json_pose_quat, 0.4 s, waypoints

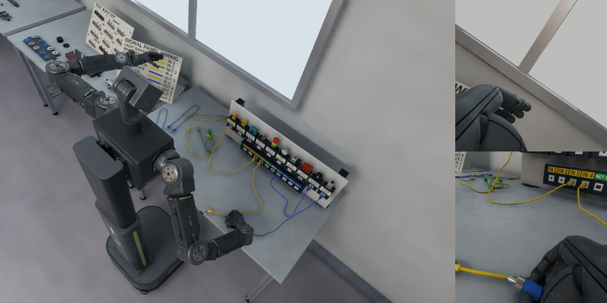R 261 -367 -2, -16 57 -81, 94 34 5, 3, tips 16 26 90, 16 46 92, 6 37 53, -8 34 48, -18 34 44. L 506 403 386, 55 -79 -26, -82 -57 0, 81, tips 13 10 103, 18 -89 104, 3 -90 105, -11 -90 102, -24 -88 86. Base. Camera -327 -655 1390, 52 32 -79, 66 -74 13
{"right": {"position": [0.261, -0.367, -0.002], "rotation": [0.237, -0.540, -0.783, -0.197], "gripper": 0.003, "thumb": [0.016, 0.026, 0.090], "index": [0.016, 0.046, 0.092], "middle": [0.006, 0.037, 0.053], "ring": [-0.008, 0.034, 0.048], "little": [-0.018, 0.034, 0.044]}, "left": {"position": [0.506, 0.403, 0.386], "rotation": [0.282, 0.703, -0.367, 0.539], "gripper": 0.081, "thumb": [0.013, 0.010, 0.103], "index": [0.018, -0.089, 0.104], "middle": [0.003, -0.090, 0.105], "ring": [-0.011, -0.090, 0.102], "little": [-0.024, -0.088, 0.086]}, "base": [0.000, 0.000, 0.000]}

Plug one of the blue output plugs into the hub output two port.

{"right": {"position": [0.262, -0.366, 0.000], "rotation": [0.238, -0.541, -0.782, -0.197], "gripper": 0.009, "thumb": [0.015, 0.025, 0.090], "index": [0.014, 0.055, 0.092], "middle": [0.006, 0.037, 0.060], "ring": [-0.008, 0.034, 0.055], "little": [-0.018, 0.033, 0.048]}, "left": {"position": [0.506, 0.402, 0.386]}}
